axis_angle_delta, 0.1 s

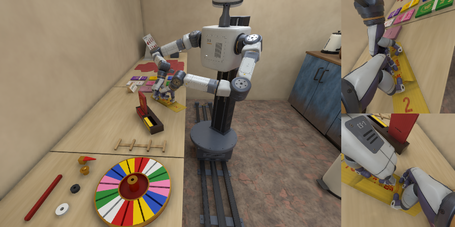R 505 -132 8, -11 21 -97, 99 1 -11, 21, tips 17 21 107, 17 71 107, 6 43 74, -10 40 66, -21 39 60. L 500 -56 11, 1 -3 -100, -8 100 -3, 12, tips 17 -28 107, 17 -67 109, 7 -44 75, -10 -40 66, -21 -39 59. Base. Camera 1094 689 525, -53 -65 -54, -76 65 -4

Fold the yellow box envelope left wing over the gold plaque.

right position: -0.1 0.0 -0.6; rotation: -0.06 1.00 0.01 0.9; gripper: 2.2; index: -0.1 0.2 0.2; middle: 0.0 0.0 0.0; ring: 0.0 0.0 0.0; little: 0.0 0.0 -0.1
left position: 0.1 0.0 -0.1; gripper: 1.2; thumb: 0.0 0.0 0.0; index: 0.0 0.1 0.0; middle: 0.0 0.0 0.0; ring: 0.0 0.0 0.0; little: 0.0 0.0 0.0
base: 0.0 0.0 0.0
